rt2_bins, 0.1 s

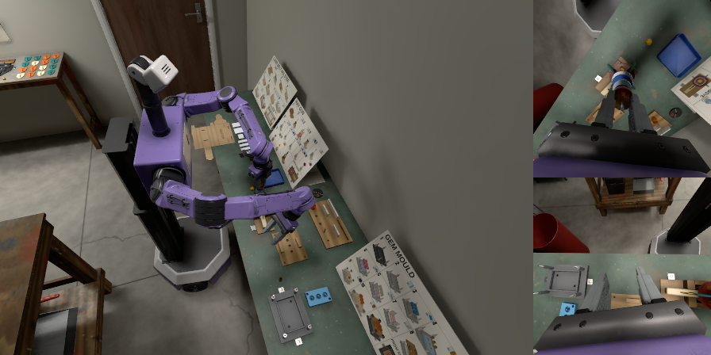R 431 -404 205, -53 -19 -82, -33 94 0, 49. L 426 -159 229, 0 0 -100, 78 62 0, 27. Base. Camera 296 -880 1171, 13 61 -78, 99 -16 4

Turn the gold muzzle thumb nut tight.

0 128 128 128 128 128 128 123 128 128 128 128 128 87 254 128 128 128
